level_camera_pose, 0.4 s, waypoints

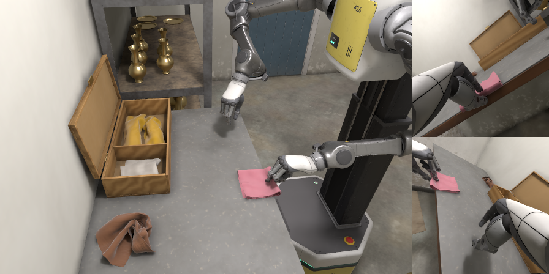R 103 660 966, -3 100 -7, -57 -7 -82, 21, tips 14 25 134, 16 77 135, 7 47 80, -11 43 72. L 220 731 701, -57 81 -8, 81 58 11, 0, tips 16 -37 135, 18 -60 137, 7 -47 80, -11 -43 71. Base. Camera 742, 0 61 79, 100 0 0
R526665491497600493443493418021t500500500i500500500m500500500r500500500 L555683425443581492581558511000t500500500i500500500m500500500r500500500 B500500500

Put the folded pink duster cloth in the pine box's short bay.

R526665491497600494443493418021m500500499r500500499 L555682425443582492581557511000t501490499i501505499
